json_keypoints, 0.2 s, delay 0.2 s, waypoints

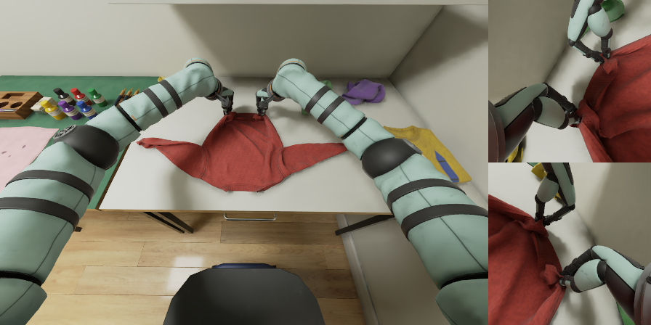R 707 -64 807, 0 0 -100, 89 45 0, 0, tips 13 32 104, 18 41 105, 3 38 105. L 713 62 807, 0 0 -100, -90 45 0, 0, tips 13 -32 105, 18 -43 106, 3 -39 105. Base. Head 0 41. Camera 222 0 1222, 53 0 -85, 0 -100 0
{"right": {"points": [706.6, -64.2, 926.9, 697.7, -68.7, 806.9, 715.5, -59.7, 806.9], "thumb": [12.9, 32.2, 104.5], "index": [18.0, 41.4, 105.2], "middle": [3.3, 37.6, 105.2]}, "left": {"points": [712.5, 62.0, 926.9, 703.9, 66.3, 806.8, 721.8, 57.4, 806.9], "thumb": [12.9, -31.8, 104.9], "index": [18.3, -42.7, 105.7], "middle": [3.1, -39.4, 104.6]}, "base": [0.0, 0.0, 0.000], "head": [0.001, 0.722]}

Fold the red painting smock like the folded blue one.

{"right": {"points": [706.9, -87.8, 937.2, 697.2, -90.6, 817.2, 716.3, -84.9, 817.2], "thumb": [19.2, 72.4, 77.2], "index": [14.6, 14.3, 87.3], "middle": [5.2, 23.0, 94.9]}, "left": {"points": [713.3, 84.6, 936.0, 703.1, 87.5, 816.1, 722.0, 81.0, 815.9], "thumb": [19.2, -74.0, 76.3], "index": [14.6, -14.7, 87.7], "middle": [4.6, -26.4, 95.2]}, "base": [0.5, 0.1, 0.000], "head": [0.000, 0.722]}
